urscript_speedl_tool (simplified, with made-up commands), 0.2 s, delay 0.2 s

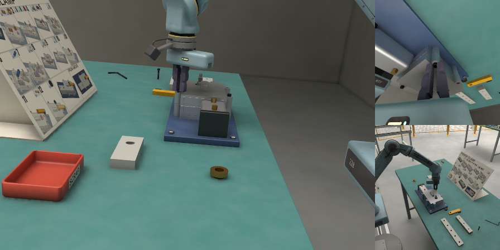R -3 229 989, 0 100 1, -87 -1 50, 7. Base. Camera 317, 3 31 95, 100 -8 0

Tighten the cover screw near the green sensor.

speedl(in_tool([-0.003, 0.009, 0.000, -0.02, -0.02, -0.52]), a=5)
rq_move(255)
set_base([0.000, 0.000, 0.00])
